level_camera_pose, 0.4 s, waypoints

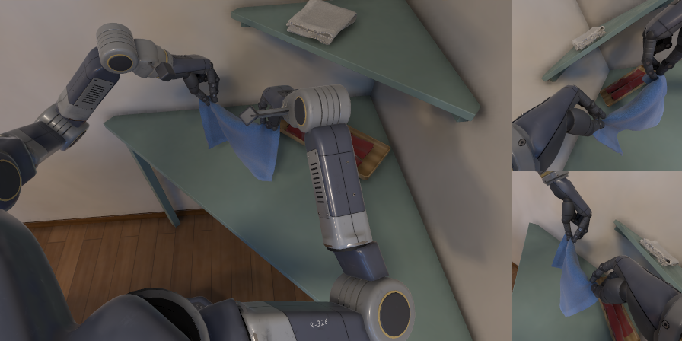R 7 504 492, -18 97 17, -21 -21 95, 0, tips 15 49 122, 25 62 125, 4 40 121, -10 43 56, -22 42 51. L -132 504 591, 24 97 -1, -71 17 -69, 0, tips 14 -36 126, 24 -49 125, 7 -52 126, -10 -43 56, -22 -42 51. Base. Camera 776, -4 81 59, 100 5 0
R502626373482597517479479595000t500500500i500500500m500500500r500500500l500500500 L467626398524597499429517431000t500500500i500500500m500500500r500500500l500500500 B500500500

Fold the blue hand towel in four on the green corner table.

R501626373482597517479479596001t502514493i497489496m500498499 L467626398524597499429517432000t504474490i496512495m498511494 B473595569
